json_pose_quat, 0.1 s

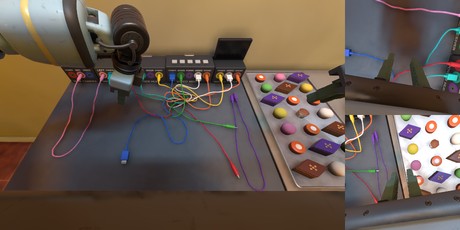R 414 -347 184, 35 1 -94, 0 -100 -1, 19. L 495 157 99, 2 34 -94, 100 -5 0, 34. Base. Head 0 55. Camera 193 0 429, 57 0 -82, 0 -100 0
{"right": {"position": [0.414, -0.347, 0.184], "rotation": [0.003, -0.984, -0.001, -0.177], "gripper": 0.019}, "left": {"position": [0.495, 0.157, 0.099], "rotation": [0.118, -0.714, -0.678, -0.128], "gripper": 0.034}, "base": [0.000, 0.000, 0.000], "head": [0.001, 0.964]}

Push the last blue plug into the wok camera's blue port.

{"right": {"position": [0.414, -0.346, 0.185]}, "left": {"position": [0.470, 0.155, 0.098], "rotation": [0.135, -0.596, -0.784, -0.106]}, "head": [0.001, 0.963]}
